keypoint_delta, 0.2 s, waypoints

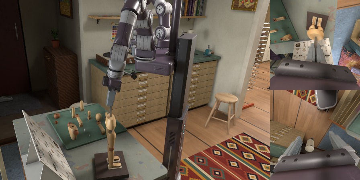R 26 440 1834, 0 100 0, -38 0 -92, 94. L -93 436 891, -17 98 -3, 22 0 -98, 8. Base. Camera 799, 2 39 92, 100 -4 0

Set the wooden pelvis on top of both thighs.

R500500501500500499500500499 L500505500499499507502499492 B500500500
